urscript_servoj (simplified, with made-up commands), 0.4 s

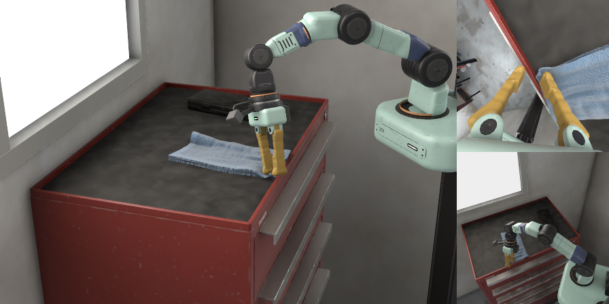R joints 8 53 60 21 71 -13, 450 22 28, 2 34 -94, -4 -94 -34, 30. Torso joints 780. Camera 1143 1235 693, -40 -82 -41, -90 44 -1
servoj([0.1388, 0.9253, 1.0387, 0.3690, 1.2338, -0.2335])
rq_move(179)
set_torso([0.780])

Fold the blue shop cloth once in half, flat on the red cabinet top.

servoj([0.1371, 0.9116, 1.0175, 0.3613, 1.2676, -0.2166])
